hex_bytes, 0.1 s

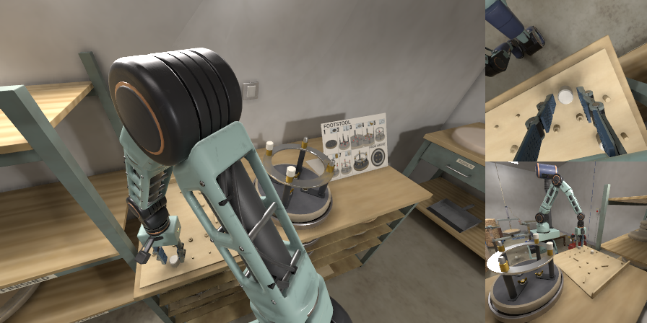R -232 631 298, -1 100 0, -100 -1 -9, 46. Base. Camera 681, 0 61 79, 100 0 0

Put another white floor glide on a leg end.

800800800800800800AAB800800800
